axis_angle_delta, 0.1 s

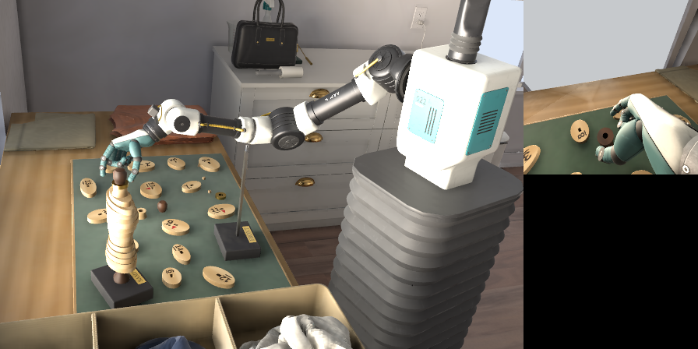R 642 -492 95, 43 44 -79, 70 -71 -1, 43, tips 15 7 124, 15 87 125, 6 44 74, -10 40 66, -21 39 60. Base. Camera 1068 743 822, -52 -71 -47, -84 54 11

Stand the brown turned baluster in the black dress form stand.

position: -0.1 0.0 0.1; gripper: 4.3; thumb: 0.0 0.0 0.0; index: 0.0 0.0 0.0; middle: 0.0 0.0 0.0; ring: 0.0 0.0 0.0; little: 0.1 0.0 -0.1
base: 0.0 0.0 0.0
